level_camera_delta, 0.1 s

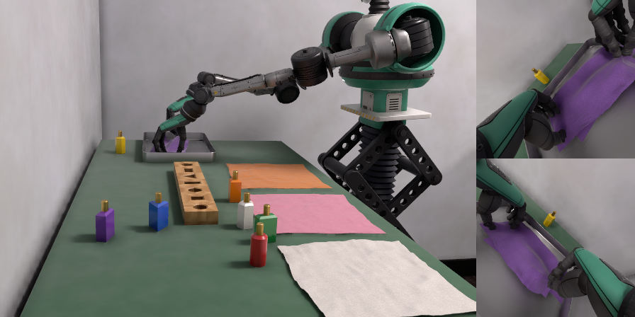R -205 320 1645, -1 100 -4, -93 -2 -36, 0, tips 16 38 125, 21 51 126, 7 52 126, -12 47 121, -27 48 109. L -203 350 1456, -3 100 2, 99 3 -16, 32, tips 15 -22 124, 21 -69 126, 4 -70 125, -13 -71 122, -28 -72 109. Base. Camera 370, 1 24 97, 100 -5 0

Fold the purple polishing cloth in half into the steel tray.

R500500500t504541477i498477489m498487493r500500500l500500500 L500502500500500500491t500497500i500506500m500505500r500505500l500505500
